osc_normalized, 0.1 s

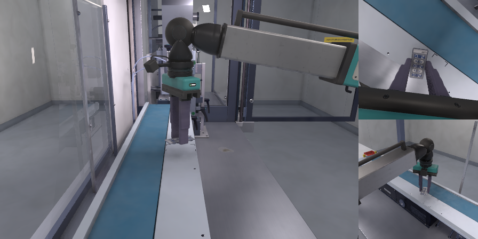R 555 -576 56, 0 0 -100, -31 -95 0, 35. Camera 1032 -101 307, -68 -68 -29, -71 71 0

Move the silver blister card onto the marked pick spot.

[-0.072, -0.057, -0.032, 0.000, -0.004, -0.142, 0.51]
